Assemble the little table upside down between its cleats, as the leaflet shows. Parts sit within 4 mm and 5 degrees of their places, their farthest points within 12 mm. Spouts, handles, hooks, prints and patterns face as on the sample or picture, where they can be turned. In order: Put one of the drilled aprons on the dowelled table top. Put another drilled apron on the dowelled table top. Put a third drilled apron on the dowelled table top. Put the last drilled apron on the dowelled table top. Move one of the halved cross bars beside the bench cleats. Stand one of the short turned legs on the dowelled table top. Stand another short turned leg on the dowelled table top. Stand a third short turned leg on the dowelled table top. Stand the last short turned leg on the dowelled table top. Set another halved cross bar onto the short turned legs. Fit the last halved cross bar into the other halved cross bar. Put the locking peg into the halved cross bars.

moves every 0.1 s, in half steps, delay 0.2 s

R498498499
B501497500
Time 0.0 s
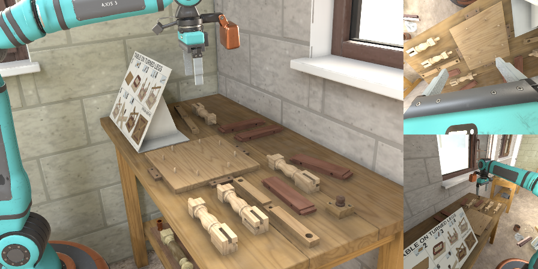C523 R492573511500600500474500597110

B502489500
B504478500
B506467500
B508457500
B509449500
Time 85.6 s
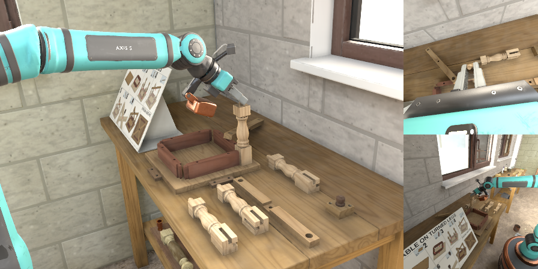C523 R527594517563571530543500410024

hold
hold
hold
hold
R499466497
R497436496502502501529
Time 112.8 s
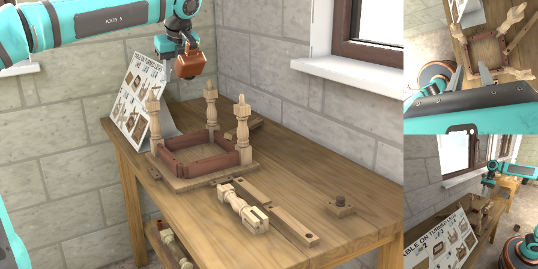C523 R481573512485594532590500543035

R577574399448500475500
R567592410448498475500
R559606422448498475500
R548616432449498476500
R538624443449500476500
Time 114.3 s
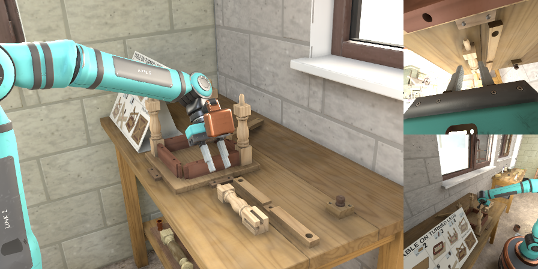C523 R507629478528576442590501544035

hold
hold
hold
hold
R499518497500502500500
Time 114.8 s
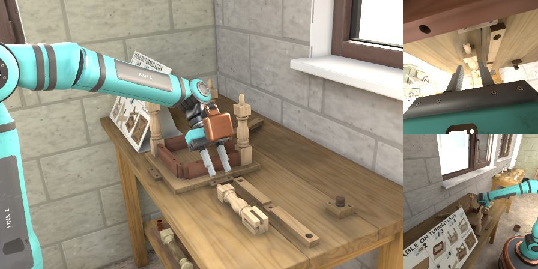C523 R507630478529575441590500544035

R498540499
R498560499503502499500
R498568499
R496560498
R499546497
R499526497500500500500
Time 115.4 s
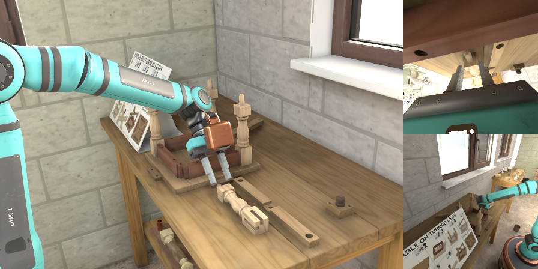C523 R507638478528576441590500543035

R499512497
hold
R498500499500500500472
R498498499
hold
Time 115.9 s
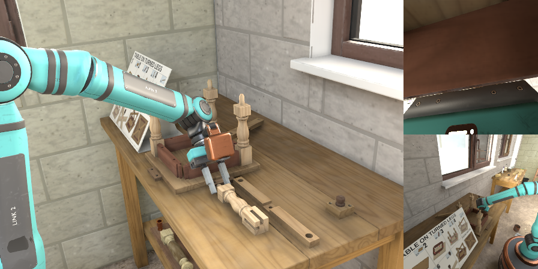C523 R507644478528576441590500543035

hold
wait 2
R499480497498496504500
R499462497496488509500
R499448497490478515500
R499444497485470522500
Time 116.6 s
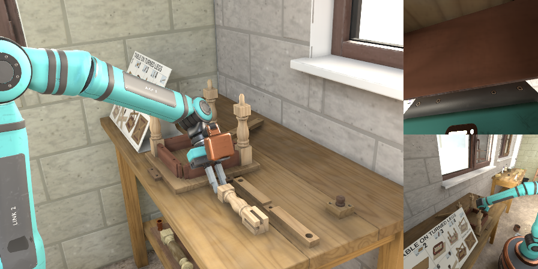C523 R507644478528576441590500543014

R497444496482464525500
R498446496481462528500
R495446497481460528500
R495448496480460530500
R495448496480460530500
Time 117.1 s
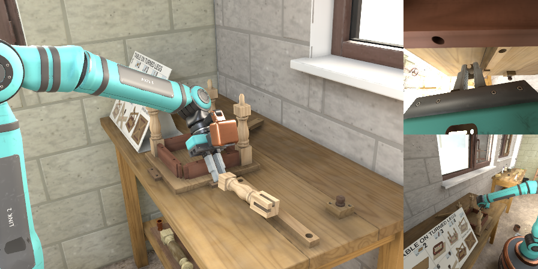C523 R507634478529575440579516559014

R494448495480462531500
R493448496481462529500
R492448494481462530500
R491450495480462530500
R488448493481462529500
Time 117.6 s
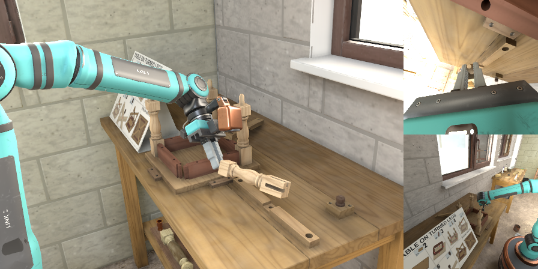C523 R506624477530573438553541574014

R487450494480462530500
R485448492481462530500
R484450492480462530500
R482452491481462530500
R481454490481462532500
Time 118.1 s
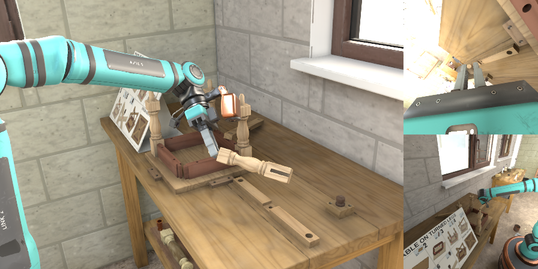C523 R504616477530572437526557578014

R478454490481462532500
R475454488481462532500
R472456488480464530500
R469460487481464530500
R468462486480464531500
